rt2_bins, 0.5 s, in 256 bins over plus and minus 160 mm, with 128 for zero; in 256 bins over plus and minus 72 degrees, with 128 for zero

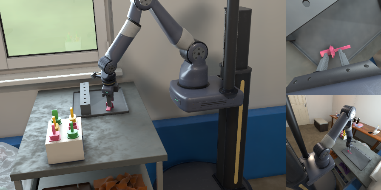R 484 -37 44, -3 -31 -95, -35 -89 30, 35. Base. Camera 619 1528 683, -18 -91 -36, -98 21 -4

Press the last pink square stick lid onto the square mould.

0 129 133 143 127 131 132 168 128 128 128
